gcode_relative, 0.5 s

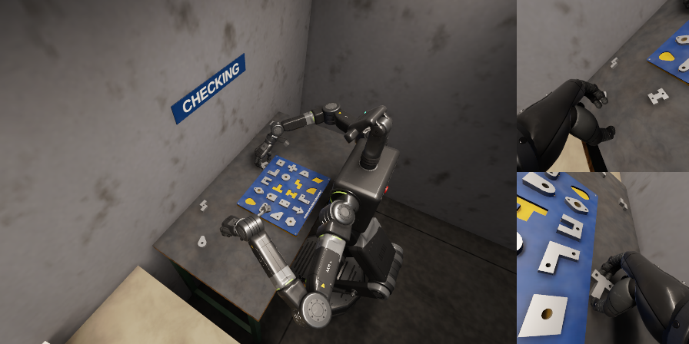R 536 -108 868, 0 0 -100, 33 94 0, 42, tips 15 18 124, 23 77 125, 6 75 125, -10 40 61, -21 40 56. L 332 420 1067, 0 0 -100, -98 18 0, 44, tips 15 -17 124, 24 -76 125, 7 -76 125, -10 -40 66, -21 -39 59. Base. Camera -47 797 2050, 37 -54 -76, -84 -54 -3

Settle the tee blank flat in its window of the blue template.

T1 G91 G1 X0.5 Y-0.4 Z11.1 A0.0 B0.0 C0.0 S28.1
T1 M100 (thumb) -1.2 -12.3 4.8
T1 M100 (index) 1.2 7.4 2.1
T1 M100 (middle) 0.6 6.0 2.3
T1 M100 (ring) 0.2 1.2 -4.5
T1 M100 (little) -1.1 1.7 -4.3
T2 G91 G1 X0.0 Y0.0 Z0.0 A0.0 B0.0 C0.0 S43.4
